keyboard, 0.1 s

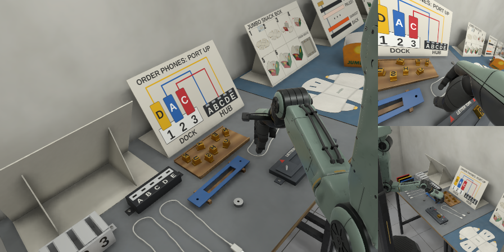R 134 594 734, -20 98 4, 9 -3 100, 11, tips 19 35 149, 21 78 151, 8 53 89, -13 48 80. Base. Camera 660, -8 56 83, 99 14 0

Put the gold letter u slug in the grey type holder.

> a13 s1 e4
